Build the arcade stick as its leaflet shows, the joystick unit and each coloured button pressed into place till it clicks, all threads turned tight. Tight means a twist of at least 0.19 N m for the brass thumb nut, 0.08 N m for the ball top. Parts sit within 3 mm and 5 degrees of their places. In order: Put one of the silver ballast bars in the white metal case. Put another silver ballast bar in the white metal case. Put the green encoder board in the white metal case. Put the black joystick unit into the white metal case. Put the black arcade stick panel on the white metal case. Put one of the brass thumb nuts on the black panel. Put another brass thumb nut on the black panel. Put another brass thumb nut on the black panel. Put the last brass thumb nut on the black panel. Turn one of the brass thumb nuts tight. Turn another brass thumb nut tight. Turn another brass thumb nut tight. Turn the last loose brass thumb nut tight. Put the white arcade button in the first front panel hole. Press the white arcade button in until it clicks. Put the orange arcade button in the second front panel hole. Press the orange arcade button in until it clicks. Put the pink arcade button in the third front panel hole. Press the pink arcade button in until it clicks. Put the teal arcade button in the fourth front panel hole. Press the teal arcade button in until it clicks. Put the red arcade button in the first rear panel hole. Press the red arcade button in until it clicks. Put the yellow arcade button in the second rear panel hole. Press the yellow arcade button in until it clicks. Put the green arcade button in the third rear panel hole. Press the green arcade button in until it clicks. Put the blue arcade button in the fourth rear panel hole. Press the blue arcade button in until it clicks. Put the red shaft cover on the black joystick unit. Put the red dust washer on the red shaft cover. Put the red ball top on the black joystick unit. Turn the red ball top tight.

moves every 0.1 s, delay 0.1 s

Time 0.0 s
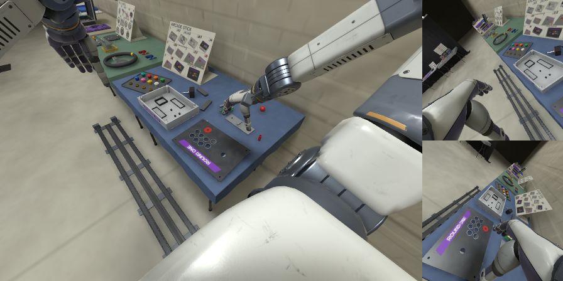C550 R521598356500600500434500575096t515488623i521606624m504606625r487607622l472604602e583491303 L421554353500600500566500425096t515512623i521394624m504394625r487393622l472396602e403536264 E459550

hold
R500498500e500498500 L500498500
R500492500e500492500 L500492500e500492500
R500485500e500485500 L500484500e500484500
R500477500e496476498 L500477500e501478500
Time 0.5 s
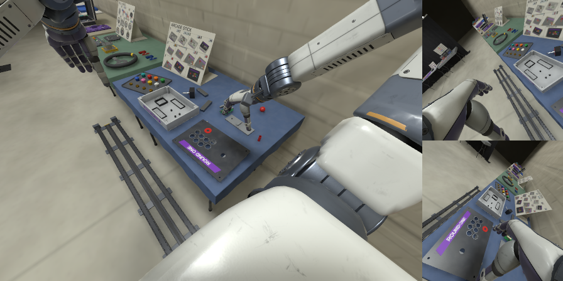C550 R521598356500600500434500575096t515488623i521606624m504606625r487607622l472604602e582491303 L421553353500600500566500425096t515512623i521394624m504394625r487393622l472396602e403536264 E459550

R500472500e489468495 L500472500e502475500
R500474500e493471496 L500474500e501476500
R500478500e498477499 L500478500e500479500
R500480500e501480501 L500480500e499480500
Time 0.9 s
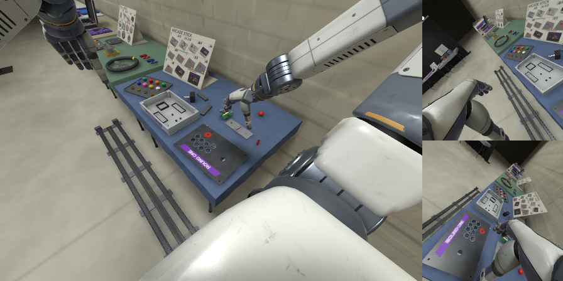C550 R521596356500600500434500575096t515488623i521606624m504606625r487607622l472604602e580488302 L421552353500600500566500425096t515512623i521394624m504394625r487393622l472396602e404535264 E459550

R501478500e499477500 L500478500e500478500
R500477500e500477500 L500477500e500477500
R500477500e502478500 L500478500e500477500
R500479500e503480501 L500479500e500478500
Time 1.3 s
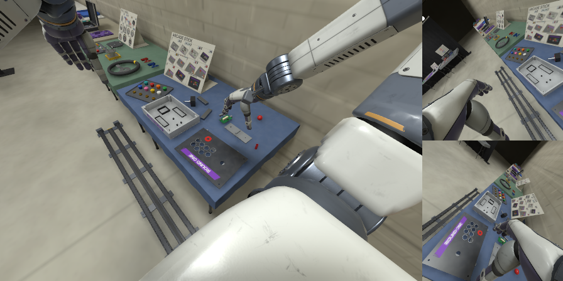C550 R521596356500600500434500575096t515488623i521606624m504606625r487607622l472604602e580488302 L421552353500600500566500425096t515512623i521394624m504394625r487393622l472396602e404535264 E459550

R500480500e503481501 L500480500e499479500
R500483500e508486504 L500483500e498481500
R500489500e511493506 L500490500e498487500
R500496500e507498504
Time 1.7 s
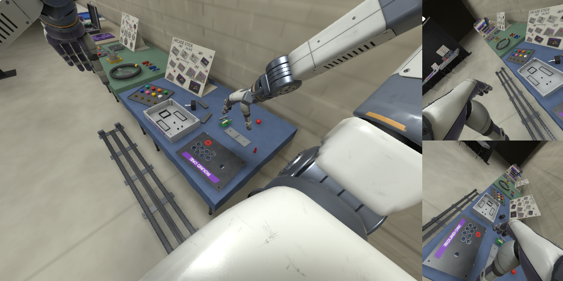C550 R521598356500600500434500575096t515488623i521606624m504606625r487607622l472604602e582491303 L421554353500600500566500425096t515512623i521394624m504394625r487393622l472396602e403536264 E459550

hold
hold
hold
hold
